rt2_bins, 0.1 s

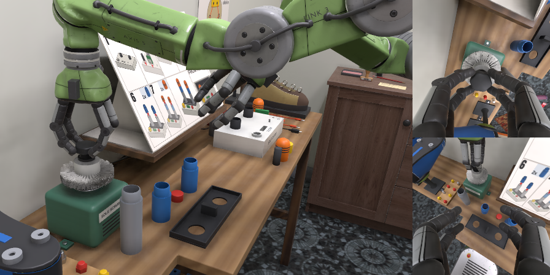R 476 114 257, 56 29 -78, 45 -89 -1, 69, tips 18 -43 147, 18 42 147, -18 43 146, -18 -43 147. L 673 232 183, 0 0 -100, -96 -27 0, 22, tips 19 18 146, 18 -19 147, -18 -19 147, -18 19 146. Base. Camera 239 798 492, 30 -88 -38, -93 -35 7

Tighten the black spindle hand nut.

0 128 128 128 128 128 128 114 128 128 128 128 128 128 128 128 128 128 128 128 128 128 128 128 128 130 248 128 122 125 128 138 123 128 138 123 128 118 124 128 128 128
